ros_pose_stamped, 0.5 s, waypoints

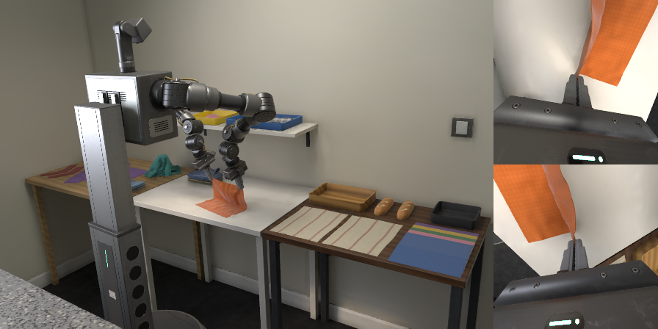R 462 -209 928, 31 -1 -95, 94 -12 31, 2. L 491 18 928, 28 -17 -94, -94 12 -31, 2. Base. Camera -1066 -1552 1645, 73 62 -29, 63 -77 -6
right_pose: {position: {x: 0.4616, y: -0.2090, z: 0.9282}, orientation: {x: 0.740, y: 0.654, z: 0.116, w: 0.107}}
right_gripper: {position: 0.0019}
left_pose: {position: {x: 0.4910, y: 0.0179, z: 0.9280}, orientation: {x: -0.643, y: 0.747, z: -0.161, w: 0.051}}
left_gripper: {position: 0.0019}
base: {forward: 0.0000, left: 0.0000, turn_left: 0.000}

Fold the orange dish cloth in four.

right_pose: {position: {x: 0.4318, y: -0.2038, z: 0.9095}, orientation: {x: 0.730, y: 0.646, z: 0.157, w: 0.157}}
right_gripper: {position: 0.0000}
left_pose: {position: {x: 0.4615, y: 0.0223, z: 0.9085}, orientation: {x: -0.629, y: 0.743, z: -0.209, w: 0.093}}
left_gripper: {position: 0.0004}
